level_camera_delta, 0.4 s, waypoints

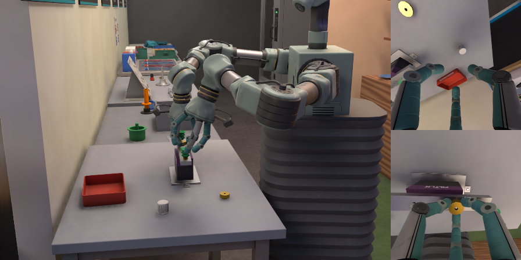R -54 461 1524, -2 99 10, 34 -9 94, 23, tips 0 -18 146, 17 9 147, -18 11 146. L -31 389 1237, -39 92 -8, 12 -4 -99, 54, tips 0 35 147, 30 -17 146, -30 -17 146. Base. Camera 579, 0 27 96, 100 1 0

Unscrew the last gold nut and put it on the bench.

R503500501502386487485t500517492i476489485m520486489 L500500500500501499501t500500500i500500500m500500500 B500499500
